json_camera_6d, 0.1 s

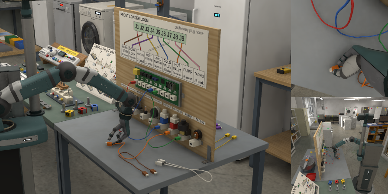R -171 226 2291, -73 68 -2, 61 67 42, 11, tips 15 29 124, 15 66 126, 7 44 64. Base. Camera 995, -1 -94 -33
{"arm": {"position": [-0.171, 0.226, 2.291], "rotation": [-0.302, -0.298, 0.906, 0.608, 0.672, 0.424], "gripper": 0.011, "thumb": [0.015, 0.029, 0.124], "index": [0.015, 0.066, 0.126], "middle": [0.007, 0.044, 0.064]}, "base": [0.000, 0.000, 0.000]}

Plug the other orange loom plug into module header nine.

{"arm": {"position": [-0.171, 0.224, 2.291], "rotation": [-0.302, -0.297, 0.906, 0.607, 0.672, 0.424], "gripper": 0.011, "thumb": [0.015, 0.029, 0.124], "index": [0.015, 0.067, 0.126], "middle": [0.007, 0.044, 0.064]}, "base": [0.000, 0.000, 0.000]}
